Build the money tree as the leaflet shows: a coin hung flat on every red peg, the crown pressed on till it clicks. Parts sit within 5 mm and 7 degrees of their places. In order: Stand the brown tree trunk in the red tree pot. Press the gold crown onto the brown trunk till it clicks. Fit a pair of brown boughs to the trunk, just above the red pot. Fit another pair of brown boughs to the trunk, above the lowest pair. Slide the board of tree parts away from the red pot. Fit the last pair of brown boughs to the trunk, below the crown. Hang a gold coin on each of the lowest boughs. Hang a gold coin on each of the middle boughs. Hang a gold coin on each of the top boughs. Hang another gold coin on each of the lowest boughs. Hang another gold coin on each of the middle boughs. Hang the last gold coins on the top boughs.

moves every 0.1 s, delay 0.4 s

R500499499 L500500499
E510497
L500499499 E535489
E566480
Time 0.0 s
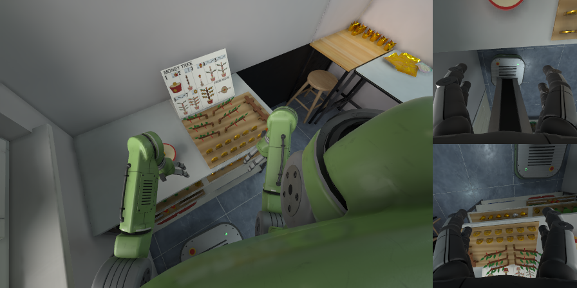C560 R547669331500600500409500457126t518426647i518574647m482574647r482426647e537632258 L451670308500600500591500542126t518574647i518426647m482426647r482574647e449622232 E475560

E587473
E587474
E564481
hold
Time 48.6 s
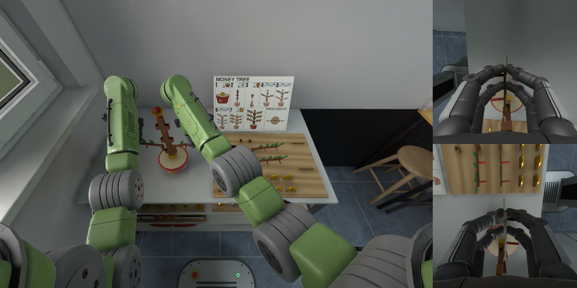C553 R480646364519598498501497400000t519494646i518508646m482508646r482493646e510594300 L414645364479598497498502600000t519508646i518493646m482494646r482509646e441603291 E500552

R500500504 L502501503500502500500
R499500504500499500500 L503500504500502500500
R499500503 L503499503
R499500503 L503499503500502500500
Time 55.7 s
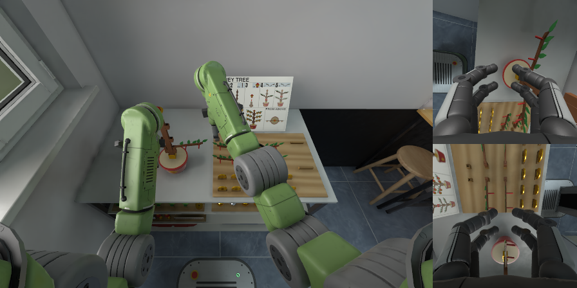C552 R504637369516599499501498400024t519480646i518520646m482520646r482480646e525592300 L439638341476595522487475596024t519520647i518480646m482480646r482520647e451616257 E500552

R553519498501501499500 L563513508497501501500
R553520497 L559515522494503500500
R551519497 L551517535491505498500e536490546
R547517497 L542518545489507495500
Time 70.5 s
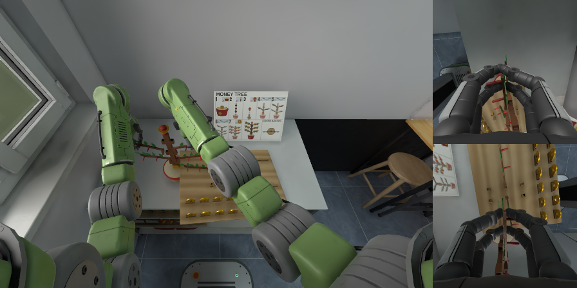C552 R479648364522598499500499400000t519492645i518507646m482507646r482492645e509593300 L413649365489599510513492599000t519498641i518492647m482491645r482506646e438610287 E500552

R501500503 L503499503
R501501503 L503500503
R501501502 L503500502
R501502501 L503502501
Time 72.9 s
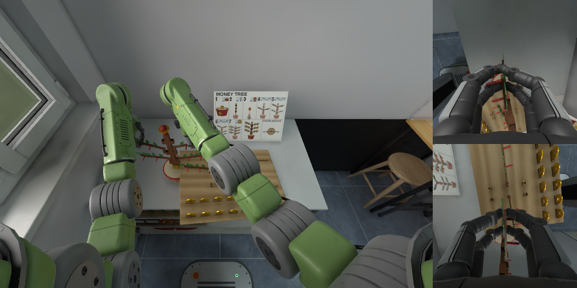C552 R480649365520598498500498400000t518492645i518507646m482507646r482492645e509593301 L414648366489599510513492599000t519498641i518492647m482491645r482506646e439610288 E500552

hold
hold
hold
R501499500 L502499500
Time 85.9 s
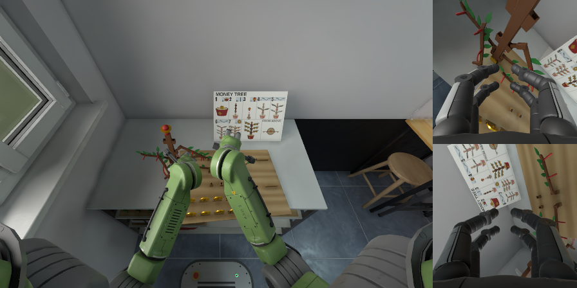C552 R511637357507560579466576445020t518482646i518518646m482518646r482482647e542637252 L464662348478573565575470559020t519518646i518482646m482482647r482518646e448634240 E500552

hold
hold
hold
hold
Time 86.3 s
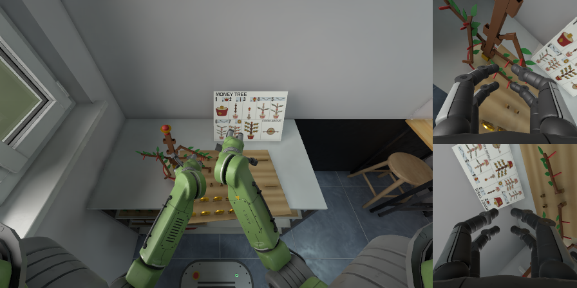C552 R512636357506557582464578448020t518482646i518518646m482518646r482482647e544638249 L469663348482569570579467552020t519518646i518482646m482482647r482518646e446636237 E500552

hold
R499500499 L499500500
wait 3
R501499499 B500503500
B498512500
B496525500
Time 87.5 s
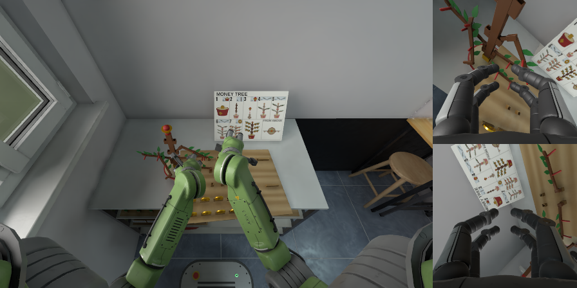C552 R511636356506557582464577448020t518482646i518518646m482518646r482482647e543638248 L467663348482569570579468552020t519518646i518482646m482482647r482518646e445636237 E500552

B492554500
B493548500
B494539500
B496528500
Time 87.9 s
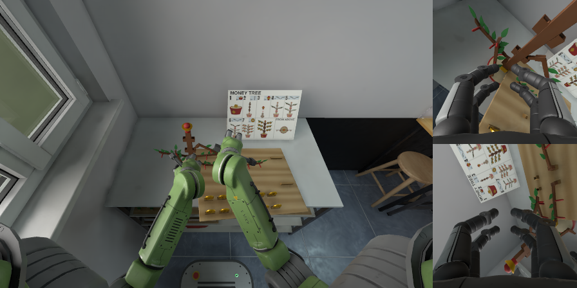C552 R511636356506557582465578448020t518482646i518518646m482518646r482482647e547638249 L468663348482569570578467552020t519518646i518482646m482482647r482518646e449636237 E500552

B498514500
hold
hold
hold
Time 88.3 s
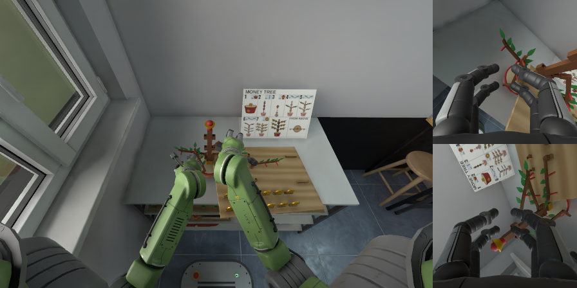C552 R513636357507557582465578448020t518482646i518518646m482518646r482482647e547638249 L469663348482569570578467552020t519518646i518482646m482482647r482518646e450636237 E500552

hold
hold
hold
hold
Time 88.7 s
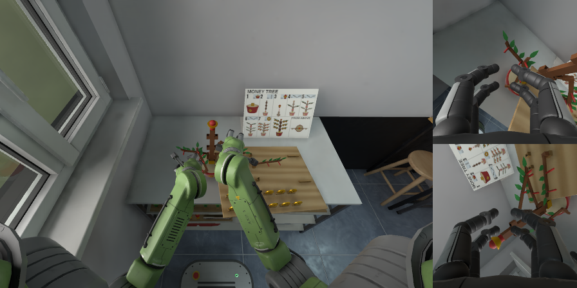C552 R512636357506557582464578448020t518482646i518518646m482518646r482482647e544638248 L469663348482569570579467552020t519518646i518482646m482482647r482518646e446636237 E500552

hold
hold
hold
R503502500502500501500 L504504499502501501500
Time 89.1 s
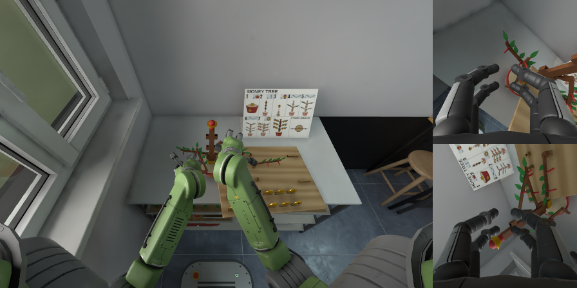C552 R512636357506557582465578448020t518482646i518518646m482518646r482482647e544638249 L468663348482569570579467552020t519518646i518482646m482482647r482518646e446636237 E500552

R506505501505500503500 L507509499503502503500
R510508503508500504500 L513515499505504504500
R514510504510501506500 L518519500506506506500
R518514505512501508500 L524524500507507508500
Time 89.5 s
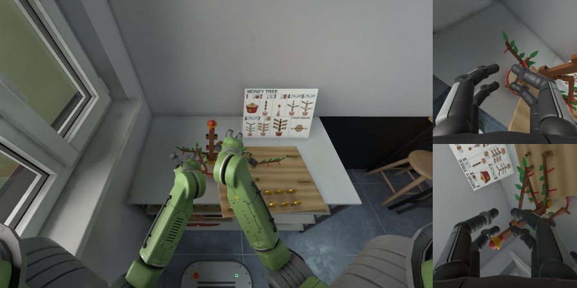C552 R512636357506557582464578448020t518482646i518518646m482518646r482482647e543638249 L468663348482569571579467552020t519518646i518482646m482482647r482518646e446636237 E500552

R519516506514500509500 L527525500508507509500
R517515505514499509500 L526524499507506509500
R515512504512499507500 L522520499506505507500
R511508503508499505500 L515514499505504505500
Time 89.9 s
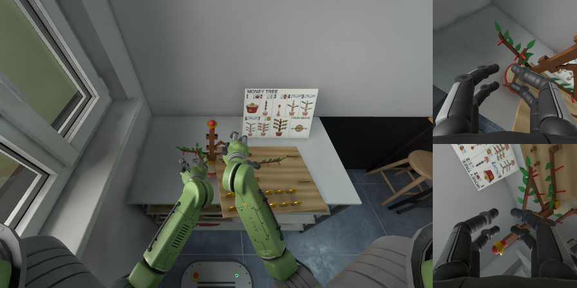C552 R516639359504549587460580456020t518482646i518518646m482518646r482482647e548640243 L474669349482563575583469546020t519518646i518482646m482482647r482518646e445638236 E500552

R506505501505500504500 L510508499503503503500
R502502499 L505503499
R501501499 L501501499501501501500
hold
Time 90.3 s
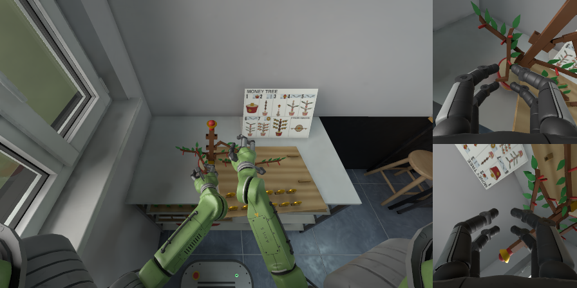C552 R523645362498532595449581472020t518482646i518518646m482518646r482482647e551643233 L485679349481552583591477535020t519518646i518482646m482482647r482518646e446641239 E500552

L500499499500500500500
hold
hold
hold
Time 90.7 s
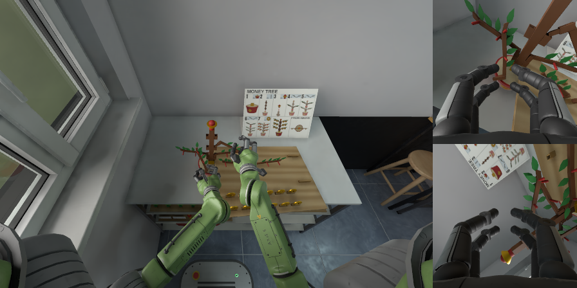C552 R525646362497529596447581474020t518482646i518518646m482518646r482482647e552643231 L487681349482549585592478533020t519518646i518482646m482482647r482518646e446641240 E500552

hold
R499499499
R499499500
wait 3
L498504506
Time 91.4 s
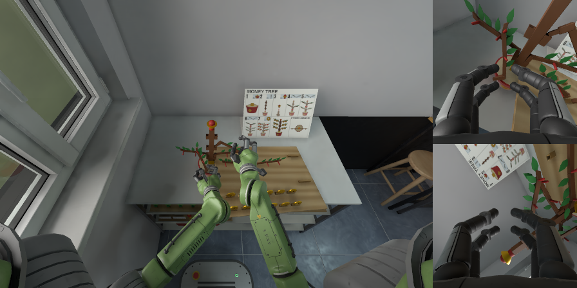C552 R524646362497529596447581474020t518482646i518518646m482518646r482482647e552643231 L487681349482550585592478533020t519518646i518482646m482482647r482518646e446641240 E500552

L496508513500501499500
L494510517500501498500
L494510518500501498500
L495509516
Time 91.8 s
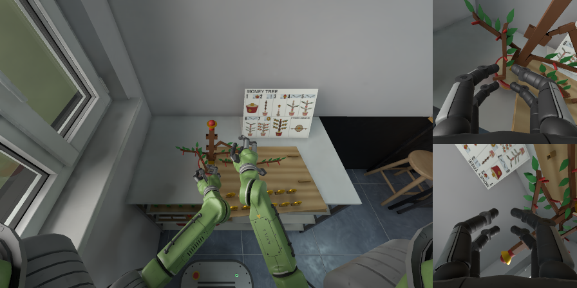C552 R524646362497529596447581474020t518482646i518518646m482518646r482482647e552643231 L487681350482550585592478533020t519518646i518482646m482482647r482518646e446641240 E500552

L497507512
L498506509
L498505508
hold
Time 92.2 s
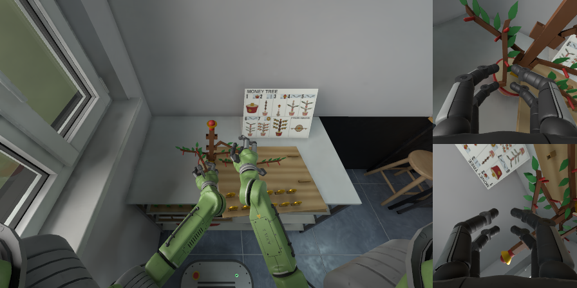C552 R524646362497529596447581474020t518482646i518518646m482518646r482482647e552643231 L484686357484550585592476532020t519518646i518482646m482482647r482518646e449642242 E500552

L499500501
hold
hold
L500500501
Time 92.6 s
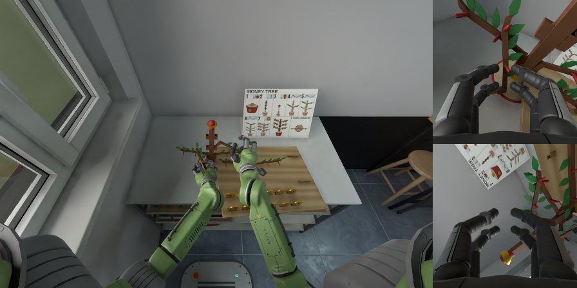C552 R524646362497529596447581474020t518482646i518518646m482518646r482482647e552643231 L483688361484550585592476532020t519518646i518482646m482482647r482518646e451643245 E500552

L501501502
L500501503501500500500
L499501503
L499501503
L499501502
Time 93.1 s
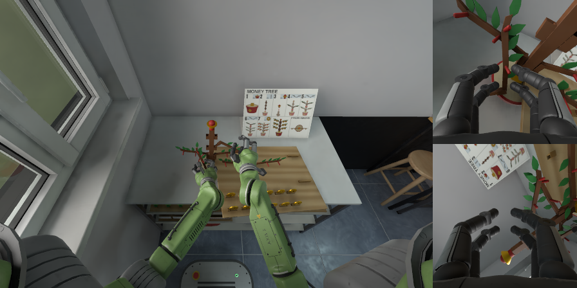C552 R524646362497529596447581474020t518482646i518518646m482518646r482482647e552643231 L484688362484550585592476532020t519518646i518482646m482482647r482518646e451643246 E500552

L500501501
hold
hold
hold
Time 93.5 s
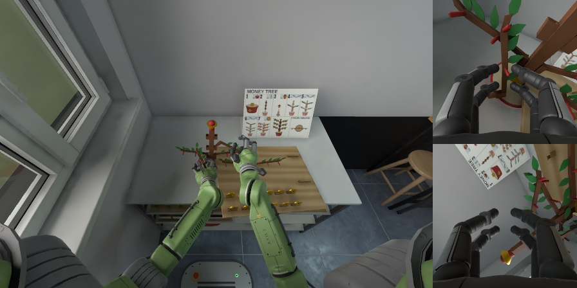C552 R524646362497529596447581474020t518482646i518518646m482518646r482482647e552643231 L483689364484549585592476531020t519518646i518482646m482482647r482518646e452643247 E500552

hold
Lt500499500i500502500m500502500r500498500
Lt500496500i500505500m500505500r500496500
Lr500496500
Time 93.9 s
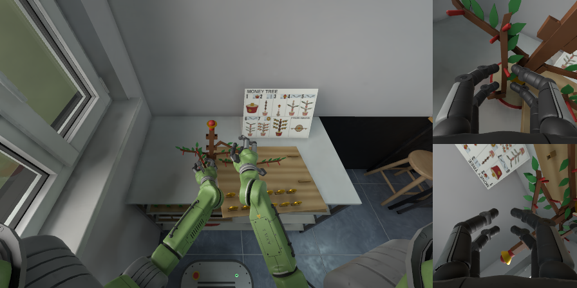C552 R524646362497529596447581474020t518482646i518518646m482518646r482482647e552643231 L483690364484549585592476531019t519518646i518482646m482482647r482518646e452643248 E500552

Lt500496500i500505500m500505500r500496500
Lt500496500i500505500m500505500r500496500
Lt500496500i500505500m500505500r500496500
Lt500501500i500501500m500501500r500498500
Lt500490495i500516492m500516492r500485493
Lt500478488i500531481m500531481r500470482
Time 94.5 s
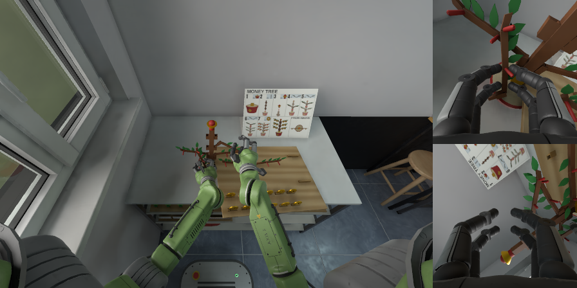C552 R524646362497529596447581474020t518482646i518518646m482518646r482482647e552643231 L483690364484549585592476531011t519514646i518487647m482487647r482514646e452643248 E500552

Lt500469481i500541469m500542469r500459470
Lt500471482i500540471m500541471r500460472
Lm500540471r500461473
hold
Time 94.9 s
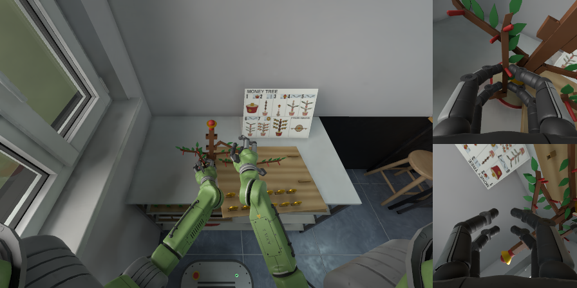C552 R524646362497529596447581474020t518482646i518518646m482518646r482482647e552643231 L483690364484549585592476531006t519512646i518490646m482490646r482511646e452643248 E500552

hold
L500496496
L501492492
L501489489
L502487487
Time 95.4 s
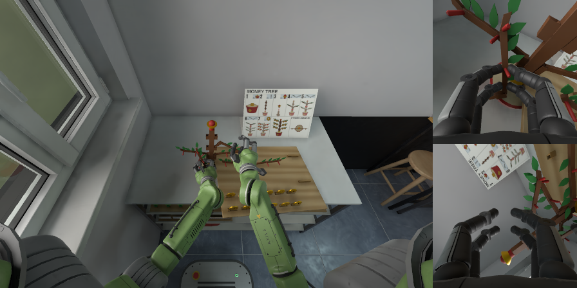C552 R524646362497529596447581474020t518482646i518518646m482518646r482482647e552643231 L483690364484549585592476531004t519510645i518490646m482490646r482510645e452643248 E500552

R499500498 L502485485501500498500
R498502499 L502483483503499496500
R495505499 L499482486507497492500
R493508498 L494483491510496488500
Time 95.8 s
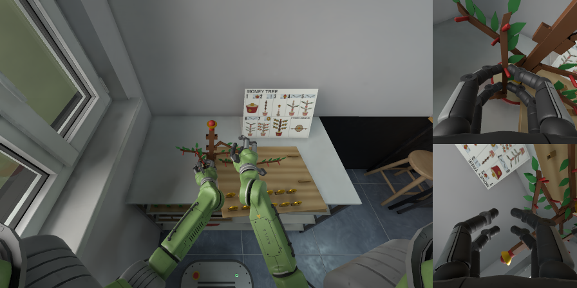C552 R524646362497529596447581474020t518482646i518518646m482518646r482482647e552643231 L484687362484550585592476531004t519510645i518490646m482490646r482510645e451643245 E500552

R491510498500499499500 L488482497513496483500
R490511499 L483479501515496480500
R490512499 L479477503515496479500
R490513498 L478477505515497479500
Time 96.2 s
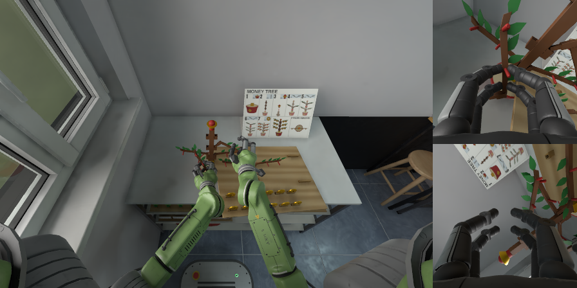C552 R523648362497529596447581474020t518482646i518518646m482518646r482482647e552644232 L484679355486545588589466532004t519510645i518490646m482490646r482510645e447642240 E500552

R490512499 L479477505514498479500
R490512499 L480477504514499479500
R491513498 L481477503514500479500
R491512498 L482479502513501479500
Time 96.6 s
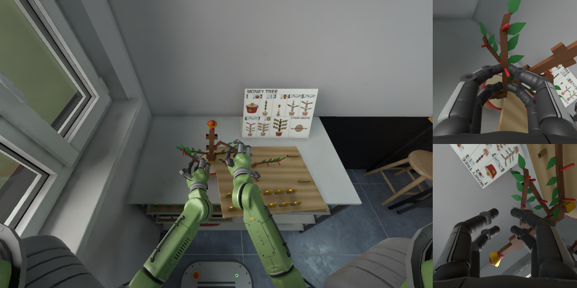C552 R519653362497529596448581474020t518482646i518518646m482518646r482482647e552644232 L477670356492530595572436526004t519510645i518490646m482490646r482510645e442642232 E500552

R492510499 L485481502511502482500
R494507499 L488485501509502485500
R496506499 L491489500506501489500
R497504499 L495493500504501493500
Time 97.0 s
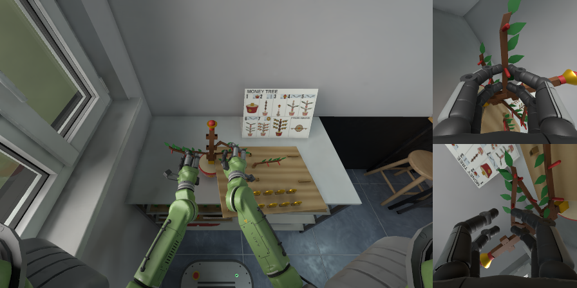C552 R515659362497529596448581474020t518482646i518518646m482518646r482482647e553645233 L469660358498512599548413512004t519510645i518490646m482490646r482510645e442643226 E500552

L498496500
hold
hold
hold
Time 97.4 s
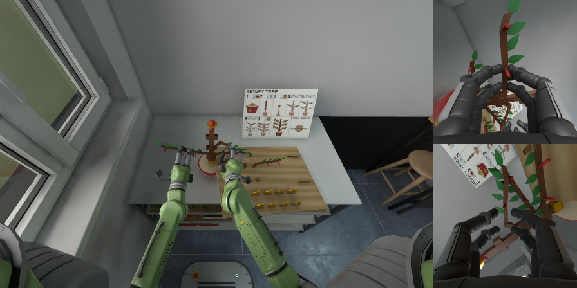C552 R512662362497529596448581474020t518482646i518518646m482518646r482482647e552646234 L464654359502501600530405501004t519510645i518490646m482490646r482510645e444644222 E500552

R500501504499499500500
R500502510
R501502512
R500503512499500500500
R500503511 Lt500473484i500541470r500462474
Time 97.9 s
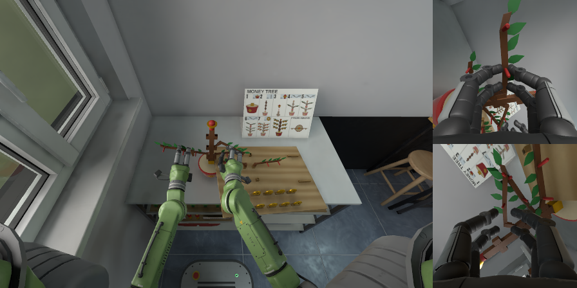C552 R512662362497529596448581474020t518482646i518518646m482518646r482482647e552646235 L464653359502500600529404500004t519510645i518490646m482490646r482510645e444645222 E500552

R500503510
R500503508
R499502506
R500500504
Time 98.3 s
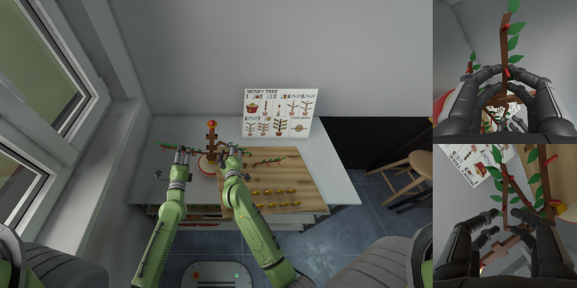C552 R512663367496530595448581472020t518482646i518518646m482518646r482482647e550646238 L464653359502500600529404500004t519510645i518490646m482490646r482510645e444645222 E500552

hold
hold
hold
hold
